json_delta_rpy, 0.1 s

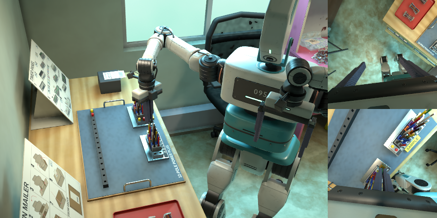R 233 -423 111, 2 6 -100, -97 24 0, 4. L 350 130 314, 0 0 -100, 0 -100 0, 128. Base. Camera 1253 233 1035, -71 -40 -58, -51 86 2

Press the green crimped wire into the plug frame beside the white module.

{"right": {"position": {"x": 0.0, "y": 0.0, "z": -5.8}, "grip": 0.00}}
